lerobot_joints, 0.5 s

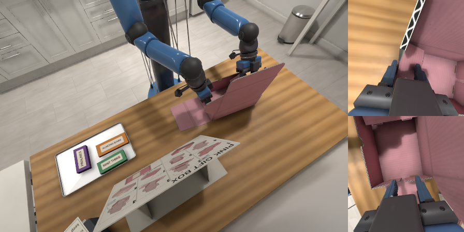R joints -13 8 91 17 -88 -68, 504 -49 83, 12 32 -94, 99 -14 8, 48. L joints -5 -3 100 2 -66 -1, 533 171 80, 51 -8 -85, -9 -99 3, 47. Torso joints 786. Base. Camera 811 -344 692, -45 19 -87, 49 87 -6
{"right_j1.pos": -13.4, "right_j2.pos": 8.5, "right_j3.pos": 91.1, "right_j4.pos": 16.6, "right_j5.pos": -88.2, "right_j6.pos": -68.3, "right_grip.pos": 51, "left_j1.pos": -4.6, "left_j2.pos": -2.6, "left_j3.pos": 100.2, "left_j4.pos": 2.3, "left_j5.pos": -66.3, "left_j6.pos": -0.6, "left_grip.pos": 50, "t1.pos": 785.5, "forward.pos": 0.0, "left.pos": 0.0, "turn_left.pos": 0.0}

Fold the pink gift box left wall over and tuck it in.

{"right_j1.pos": -13.4, "right_j2.pos": 10.2, "right_j3.pos": 87.7, "right_j4.pos": 16.6, "right_j5.pos": -87.5, "right_j6.pos": -68.6, "right_grip.pos": 52, "left_j1.pos": -3.0, "left_j2.pos": 3.1, "left_j3.pos": 86.2, "left_j4.pos": 3.4, "left_j5.pos": -60.6, "left_j6.pos": -6.2, "left_grip.pos": 38, "t1.pos": 784.1, "forward.pos": -0.9, "left.pos": -0.1, "turn_left.pos": 0.0}
